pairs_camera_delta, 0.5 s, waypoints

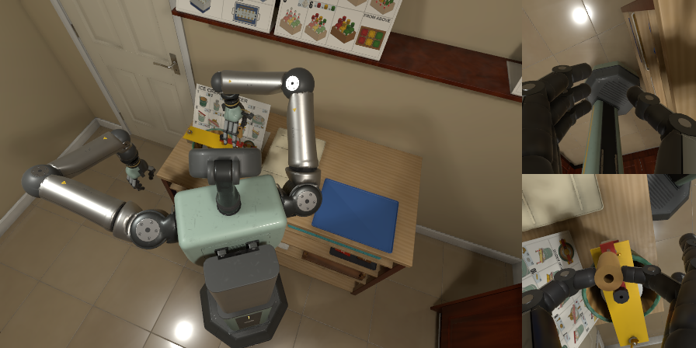R -92 -185 1259, 13 63 77, -51 71 -49, 19, tips 0 -20 129, 23 78 145, 0 18 130, -23 78 145. L -532 31 1326, -2 53 85, 74 -56 37, 38, tips 0 29 145, 23 -27 146, 0 -27 146, -23 -27 146. Base. Camera 1327, 3 -53 -85

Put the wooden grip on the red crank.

R: position x=-2 y=+22 z=+36 grip=-15 thumb thumb_x=+0 thumb_y=+4 thumb_z=-2 index index_x=+0 index_y=+1 index_z=+0 middle middle_x=+0 middle_y=-7 middle_z=-3 ring ring_x=+0 ring_y=+1 ring_z=+0 | L: position x=+0 y=+0 z=+0 grip=+1 thumb thumb_x=+0 thumb_y=+0 thumb_z=+0 index index_x=+0 index_y=+0 index_z=+0 middle middle_x=+0 middle_y=+0 middle_z=+0 ring ring_x=+0 ring_y=+0 ring_z=+0 | base forward=+0 left=+0 turn_left=+0.0
